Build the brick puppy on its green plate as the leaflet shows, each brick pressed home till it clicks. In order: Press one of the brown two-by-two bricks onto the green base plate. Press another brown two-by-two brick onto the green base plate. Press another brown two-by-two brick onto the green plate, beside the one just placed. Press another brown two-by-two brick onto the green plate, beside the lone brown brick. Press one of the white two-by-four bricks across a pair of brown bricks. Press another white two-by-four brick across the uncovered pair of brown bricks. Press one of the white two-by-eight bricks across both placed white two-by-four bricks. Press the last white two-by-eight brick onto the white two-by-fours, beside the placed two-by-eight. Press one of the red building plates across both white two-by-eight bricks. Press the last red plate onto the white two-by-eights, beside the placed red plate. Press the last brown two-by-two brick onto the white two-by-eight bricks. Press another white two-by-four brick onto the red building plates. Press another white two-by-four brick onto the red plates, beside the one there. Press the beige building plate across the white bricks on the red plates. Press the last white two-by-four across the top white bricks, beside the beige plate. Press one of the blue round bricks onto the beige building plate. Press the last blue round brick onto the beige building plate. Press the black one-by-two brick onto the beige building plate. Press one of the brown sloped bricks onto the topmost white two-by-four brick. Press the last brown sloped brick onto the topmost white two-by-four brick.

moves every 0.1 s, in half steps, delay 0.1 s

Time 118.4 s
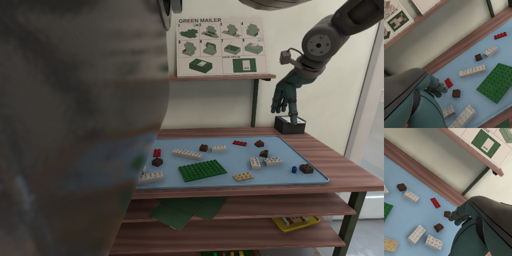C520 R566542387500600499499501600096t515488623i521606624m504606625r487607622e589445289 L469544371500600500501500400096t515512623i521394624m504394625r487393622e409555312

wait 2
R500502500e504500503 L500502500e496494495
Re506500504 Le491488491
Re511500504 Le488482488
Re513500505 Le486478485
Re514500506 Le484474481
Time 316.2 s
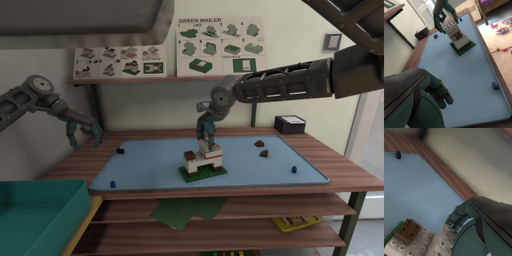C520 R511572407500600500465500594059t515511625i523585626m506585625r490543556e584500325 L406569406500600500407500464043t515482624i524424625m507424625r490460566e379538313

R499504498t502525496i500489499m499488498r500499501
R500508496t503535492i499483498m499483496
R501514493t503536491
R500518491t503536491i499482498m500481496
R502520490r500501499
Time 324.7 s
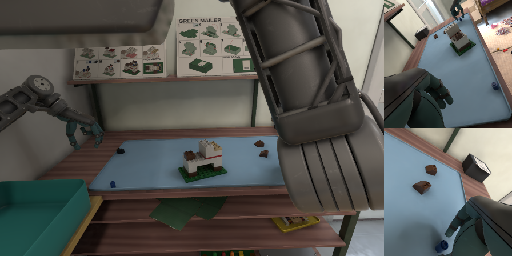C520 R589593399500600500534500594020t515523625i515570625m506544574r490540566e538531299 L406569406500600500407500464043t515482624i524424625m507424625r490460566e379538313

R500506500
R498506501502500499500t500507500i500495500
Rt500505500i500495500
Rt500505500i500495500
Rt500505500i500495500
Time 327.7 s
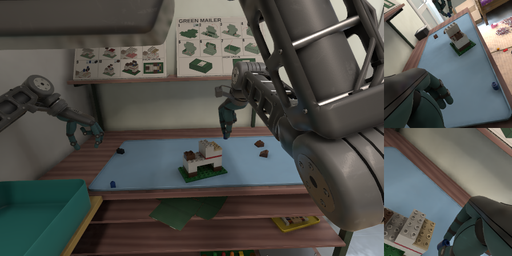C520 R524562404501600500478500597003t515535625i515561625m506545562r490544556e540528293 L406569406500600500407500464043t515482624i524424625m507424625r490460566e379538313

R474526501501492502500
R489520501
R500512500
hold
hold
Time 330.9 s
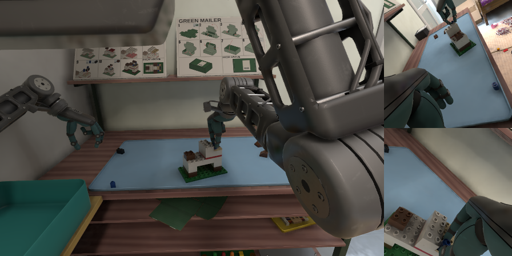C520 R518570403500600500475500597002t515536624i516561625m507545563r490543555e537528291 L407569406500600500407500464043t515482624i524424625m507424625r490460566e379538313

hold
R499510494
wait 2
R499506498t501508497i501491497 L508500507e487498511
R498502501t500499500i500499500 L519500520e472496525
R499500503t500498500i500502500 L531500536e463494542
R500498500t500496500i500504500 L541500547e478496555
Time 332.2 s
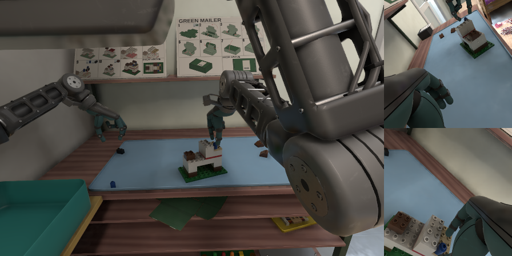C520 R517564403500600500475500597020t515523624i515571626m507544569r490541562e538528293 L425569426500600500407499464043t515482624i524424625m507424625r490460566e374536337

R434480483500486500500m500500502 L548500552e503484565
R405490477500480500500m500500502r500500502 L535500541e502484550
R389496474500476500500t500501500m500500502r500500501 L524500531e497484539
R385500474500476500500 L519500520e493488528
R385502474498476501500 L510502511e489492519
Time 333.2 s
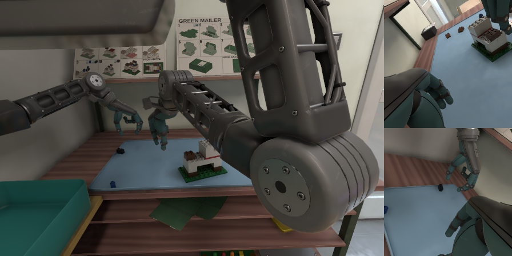C520 R466567392501600499442501581019t515523624i515571626m507543574r490541566e530533300 L434569436500600500407500464043t515482624i524424625m507424625r490460566e373531350

R400554477500478500500e488514539
R402556476500480500500e489516545
R399554475499480503500e493514559
R413548480501482502500e494514561
R428542484501484502500e491510555
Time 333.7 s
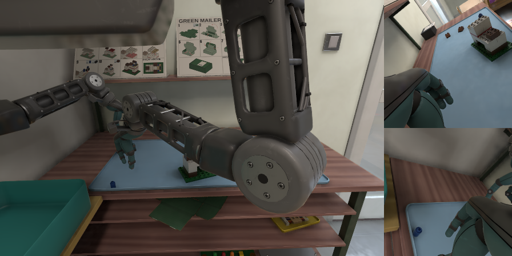C520 R442580387501600500428501570019t515523624i515571626m507543574r490541566e528537313 L434569436500600500407500464043t515482624i524424625m507424625r490460566e373531350

R443534488498488501500e493508550
R457526490498490501500e491504536
R475518494e493502517
R487512495
hold
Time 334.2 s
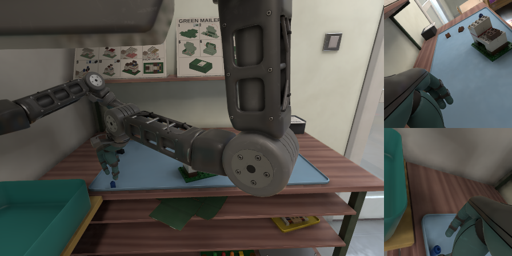C520 R432586385501600499424501565019t515523624i515571626m507543574r490541566e526538320 L434569436500600500407500464043t515482624i524424625m507424625r490460566e373531350

hold
hold
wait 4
L502500504
hold
L502498504
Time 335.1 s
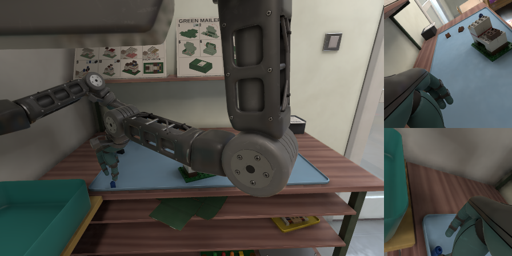C520 R432586385500600499424501565019t515523624i515571626m507543574r490541566e526538320 L434569437500600500407500464043t515482624i524424625m507424625r490460566e373531351

hold
L500500500
hold
R500504500t500502500i500497500
R502512504t501512497i501488497m500500498r500500499
R503522505503500501500t500504499i500496499m499500500r500499500
R503532505t501513497i501487497m500500498r500500498
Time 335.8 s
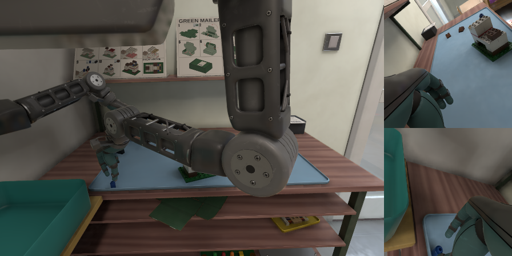C520 R432588385500600499424501565009t515530623i516563624m507543573r490540565e526538320 L434569437500600500407500464043t515482624i524424625m507424625r490460566e373531351

R501534502t500498501i500501501m500500501r500500501
R500524500t501508498i501492498m500500499r500500499
R500512500t499493502i499508502m500500502r500500501
Rt499493502i498508502r500500501
Rt499492502i498509502
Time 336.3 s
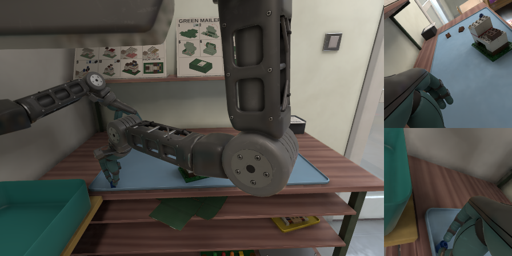C520 R432593386500600500424500565007t515531623i516563625m506543574r490540565e526538320 L434569437500600500407500464043t515482624i524424625m507424625r490460566e373531351

Rt500497500i500503500
hold
Rt500506500i500495500
R498502501t500505500
R498504501t500505500i500495500
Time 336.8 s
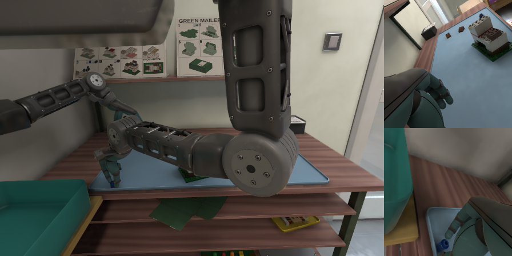C520 R432593386500600500424500565011t515529624i515565626m507543575r490540566e526538320 L434569437500600500407500464043t515482624i524424625m507424625r490460566e373531351

Rt500504500i501494500
Rt500505500i501494500
Rt500505500i500494500
Rt500502499i500498499
Rt501507498i501494498m500500499r500500499
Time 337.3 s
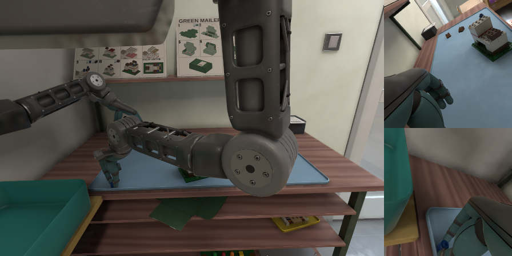C520 R432594386500600500424500565005t515531625i516559626m506543575r490540566e526538320 L434569437500600500407500464043t515482624i524424625m507424625r490460566e373531351

Rt501511497i501491497m500500497r500500497
hold
Rm500500497r500500497
Rt501511497m500500497r500500497
Rm500500497
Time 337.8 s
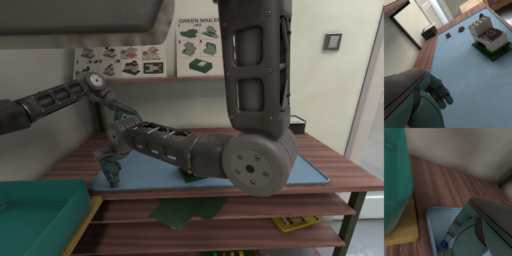C520 R432594386500600500424500565004t515531625i516557626m507544571r490540562e526538320 L434569437500600500407500464043t515482624i524424625m507424625r490460566e373531351

Rm500500497r500500497
R498496501
R498482501i501492497m500500497r500501497
R504460503t501509498i501493498m500500497
R519442506498502501500t501506499i501495499m500500497r500501499
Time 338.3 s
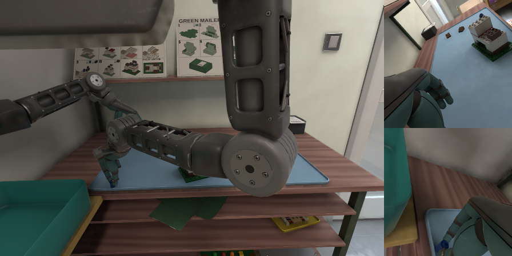C520 R432591386500600500424500565004t515532625i516558626m507544567r490541558e526538320 L434569437500600500407500464043t515482624i524424625m507424625r490460566e373531351

R538432515498506501500i501496499m500501499
R563432525500510500500i501495498m500500501r500500502
R584436531500512500500m500500502
R594442534500514500500
R597446535500514500500t501507498i501493498
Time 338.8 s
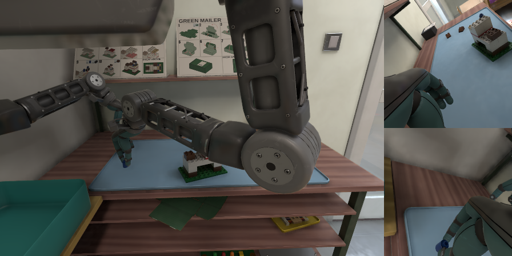C520 R448574392499600500429500571004t515532625i516559626m507544567r490541559e537536320 L434569437500600500407500464043t515482624i524424625m507424625r490460566e373531351

R595446536499514498500t501508498i501492498
R598448537499514498500t501507498i501493498
R599452539500516500500t501505498i501494498
R602462537500516500500
R603472539500516500500m500500501
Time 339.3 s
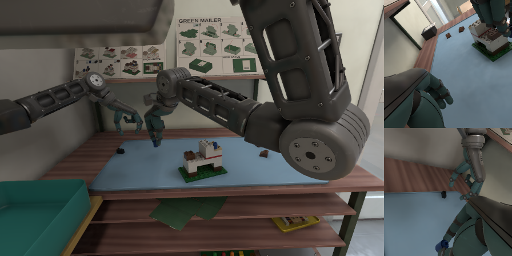C520 R473562400499600500439500579004t515532624i516558626m507544567r490541559e552530319 L434569437500600500407500464043t515482624i524424625m507424625r490460566e373531351

R606484540500516500500t500506499i500495499r500500501
R609492543500516500500
R609498543500516500500e547466486
R609500541500516500500
R602504537500516500500
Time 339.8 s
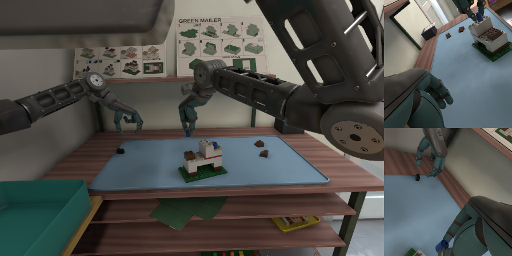C520 R500560410499600500451500587004t515532625i516559626m507544567r490541560e565521316 L434569437500600500407500464043t515482624i524424625m507424625r490460566e373531351

R592510533499514498500
R571518528501512497500
R544528518
R522532509500504500500
R510524502
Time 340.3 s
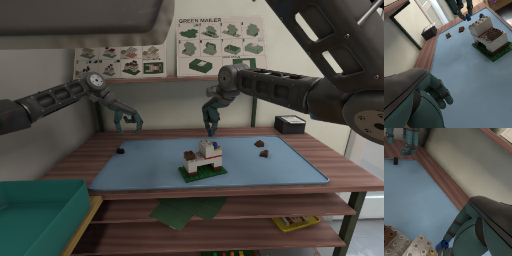C520 R516565416499600500458500591004t515532625i516559626m507544567r490541560e570517315 L434569437500600500407500464043t515482624i524424625m507424625r490460566e373531351

R503514501
R500506500
hold
hold
hold
R494502496502500499500
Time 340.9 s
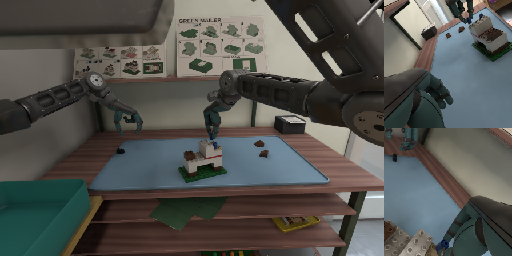C520 R517566416499600500458500591004t515532625i516559626m507544567r490541560e569517315 L434569437500600500407500464043t515482624i524424625m507424625r490460566e373531351

R487506495
R487510495
R492510497
R497510499
R497508499
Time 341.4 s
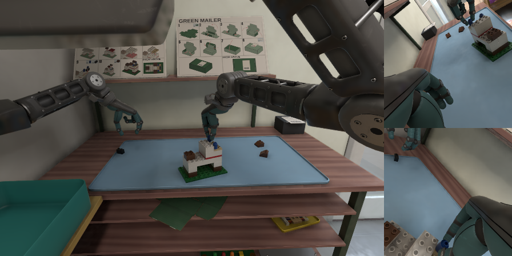C520 R514568415500600500458500591004t515532625i516559626m507544567r490541560e568518314 L434569437500600500407500464043t515482624i524424625m507424625r490460566e373531351

R498506501
R498502501
R499500498
R500500496
R502500499
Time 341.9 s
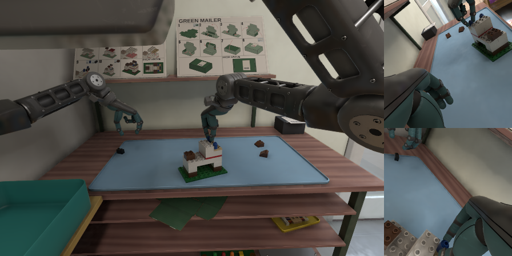C520 R514569415500600500458500591004t514532625i516559626m507544567r490541560e567519314 L434569437500600500407500464043t515482624i524424625m507424625r490460566e373531351

R501500502
hold
hold
R499500498
hold
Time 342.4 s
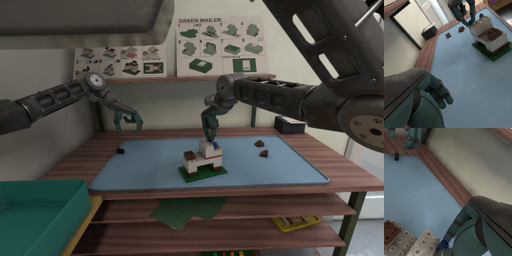C520 R514569415500600500458500591004t514532625i516559626m507544567r490541560e568519314 L434569437500600500407500464043t515482624i524424625m507424625r490460566e373531351

hold
hold
R500504500t502508498i502491497
R499506498m500500499r500501498
R500510496m500500498
R499512494t502511497i501490496m500500497r500501497
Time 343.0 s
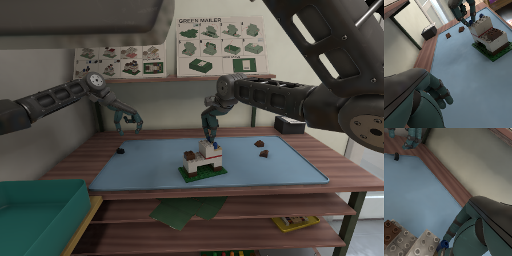C520 R514569415500600501458499591004t515532625i516558626m507544567r490542560e567519314 L434569437500600500407500464043t515482624i524424625m507424625r490460566e373531351

Rt502513496i501488496m500500497
R497510495t502515496i502487496m500501498
R497510495t503516495i503486495m500501498r500500499
Rt503518494i503484494
Rt503519494i502483493
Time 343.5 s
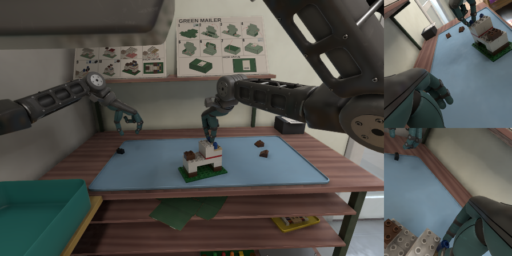C520 R515570415500600501458499591004t514532625i517557626m507545563r490543556e567519313 L434569437500600500407500464043t515482624i524424625m507424625r490460566e373531351

R498512492
Rt503518494
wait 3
R498514492
hold
R498516492
R497516490
hold
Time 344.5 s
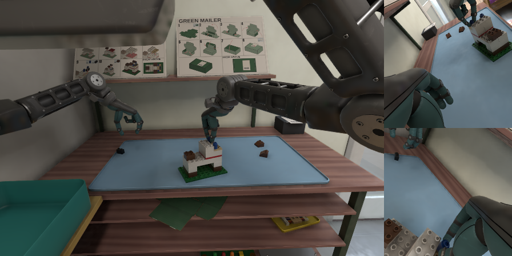C520 R515570415500600502458498591004t514533624i516557625m507545563r490543556e567518312 L434569437500600500407500464043t515482624i524424625m507424625r490460566e373531351

R497518490
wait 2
R497512495
R497506499
R496506500497498499500
R494506501
R496508500
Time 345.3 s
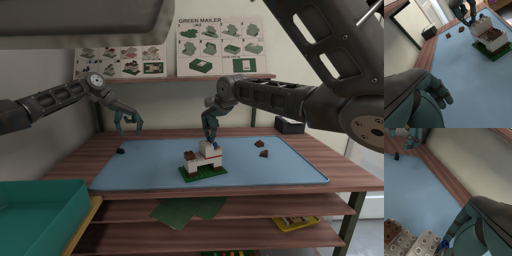C520 R514570415500600501458499591004t514533624i516557625m507545563r490543556e567519314 L434569437500600500407500464043t515482624i524424625m507424625r490460566e373531351

R499508498t505518494i503484494
R500508500
R496506502
R495506498
R496508495
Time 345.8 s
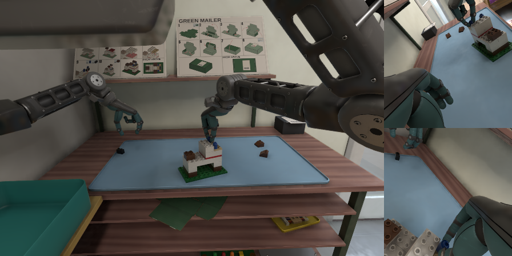C520 R514570416500600501457500591004t514532624i516556625m507545563r490543556e567519314 L434569437500600500407500464043t515482624i524424625m507424625r490460566e373531351

R498508496
R500506500
hold
R497508499
hold
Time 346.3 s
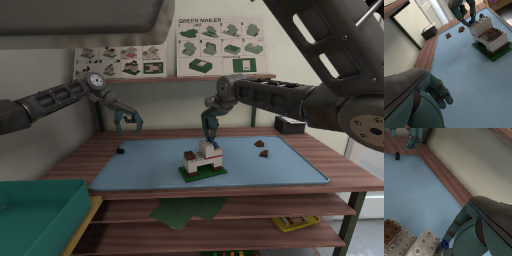C520 R514570415500600501457500591004t514532624i516556625m507545563r490543556e568519314 L434569437500600500407500464043t515482624i524424625m507424625r490460566e373531351

hold
R496508497
hold
R496510497
hold
R497512495t505519494i502485494
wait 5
R496508497
R497506499
R495506498
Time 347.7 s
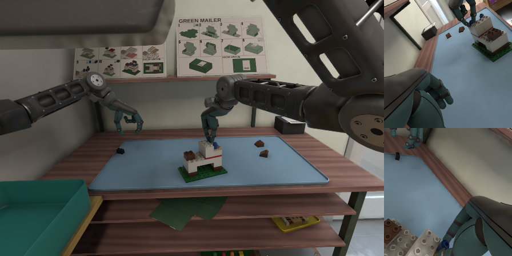C520 R514570415500600501457499591004t514532624i516556625m507545563r490543556e568519314 L434569437500600500407500464043t515482624i524424625m507424625r490460566e373531351

R493506499500502500500
R496506500
R498506501
R498506501
R494506501
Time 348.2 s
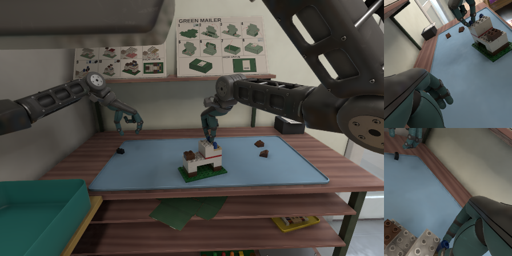C520 R514570416500600501458499591004t515532624i516556625m507545563r490543556e567519314 L434569437500600500407500464043t515482624i524424625m507424625r490460566e373531351

R496506497
R497506495
R499506498
R497506504t506520494i502486495
R496506502
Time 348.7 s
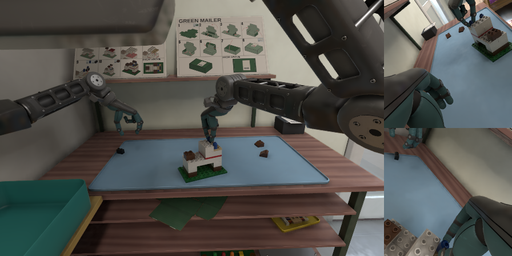C520 R514570416500600501458499591004t515532624i516556625m507545563r490543556e567519314 L434569437500600500407500464043t515482624i524424625m507424625r490460566e373531351

hold
R497508495
hold
hold
hold
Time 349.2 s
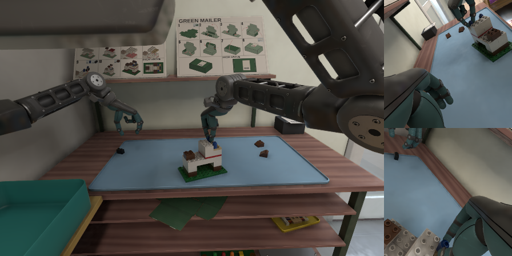C520 R514570416500600501458499591004t515532625i516557625m507545563r490543556e567519314 L434569437500600500407500464043t515482624i524424625m507424625r490460566e373531351

hold
R496510497
hold
hold
R496512495
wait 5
R496508497
R496506500
R496504500
R495506498
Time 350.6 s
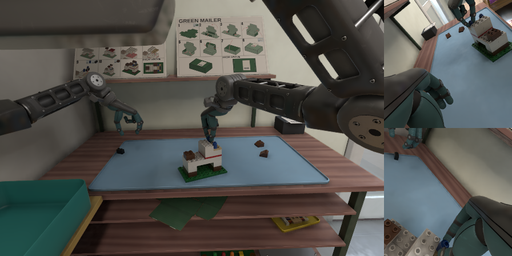C520 R514570416500600501458499591004t515532625i516557625m507545563r490543556e567519314 L434569437500600500407500464043t515482624i524424625m507424625r490460566e373531351

R497506499
R499506503
R495506503
R493506499
R496506495t503519493i503484494
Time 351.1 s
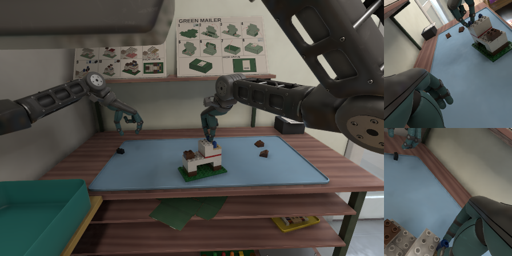C520 R514569416500600501458499591004t516533625i516557626m507545563r490543556e567519315 L434569437500600500407500464043t515482624i524424625m507424625r490460566e373531351

R499506494
R497506499
R495506504
R495506503
R496506497
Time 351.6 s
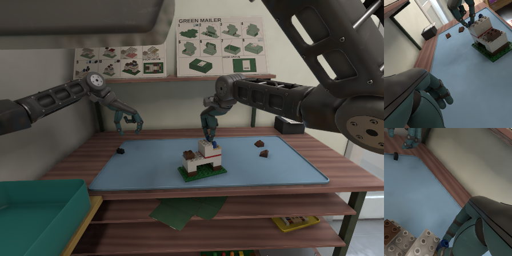C520 R514569417500600501458499591004t516533624i516557626m507545563r490543556e567519315 L434569437500600500407500464043t515482624i524424625m507424625r490460566e373531351

hold
Rt503516495i502485494r500501499
Rt503518494i502483493
Ri503483493
hold
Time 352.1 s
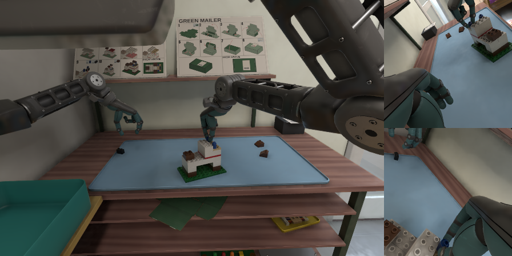C520 R514570416500600501458499591003t516534624i516558626m507545563r490544555e567519315 L434569437500600500407500464043t515482624i524424625m507424625r490460566e373531351

R501504497t503517494
R500506496
R500508496
hold
R498506496
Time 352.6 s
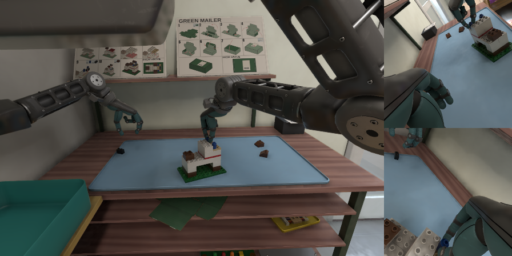C520 R514571416500600501458499591003t516534624i517558626m507545563r490544555e567519314 L434569437500600500407500464043t515482624i524424625m507424625r490460566e373531351

R497506495
R499508494
hold
hold
hold
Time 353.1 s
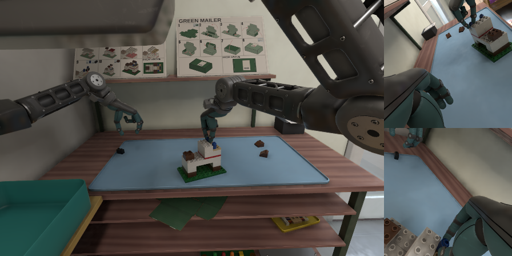C520 R514571416500600501458499591003t516534624i517559626m507545563r490544555e567519314 L434569437500600500407500464043t515482624i524424625m507424625r490460566e373531351

hold
L497502495499496498500
L495504489499488498500e504510480
L489506481498478496500e509516463
L482506476496470497500e512520447
L470506470496462497500e514522433
L459506466496454497500e517524421
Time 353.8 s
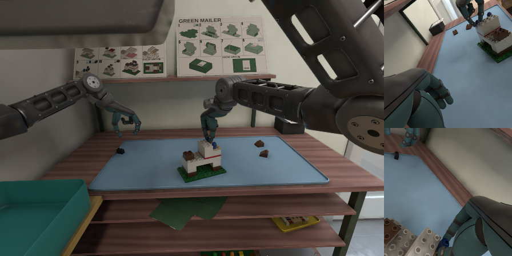C520 R514571416500600501458499591003t516534624i517559626m507545563r490544555e567519314 L432569433502600498414501450043t515482624i524424625m507424625r490460566e375535341

L445508460496446495500e518522409
Rt502516495i502482493 L430508456496440497500e518516400
L416506450497438499500e520510395
L405502446498436501500e520504395
L398500441497438504500e520496399
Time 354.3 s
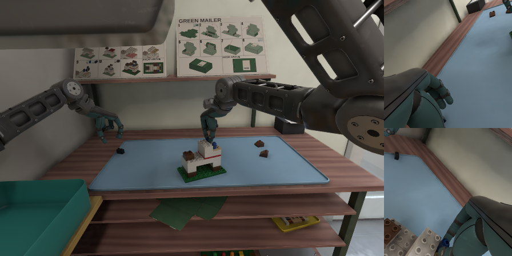C520 R514571416500600501458499591003t515534624i516559626m507545563r490544555e567519314 L415571423506600498448501415043t515482624i524424625m507424625r490460566e379538316

L400496440498442505500e517490407
L404494440499448507500e515486417
L414494446500454509500e514486429
L431492454500464509500e512486443
L450492466501476506500e508490461
